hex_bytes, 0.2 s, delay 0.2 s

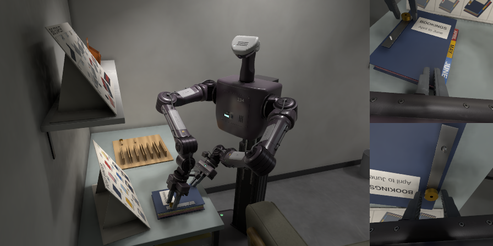R -60 776 891, -30 94 -18, 55 1 -84, 36. L 41 783 1045, -67 61 -41, -52 0 85, 7. Base. Camera 834, 0 40 92, 100 0 0

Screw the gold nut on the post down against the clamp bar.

80680782271699934BAD4800800800800800800EBE800800800
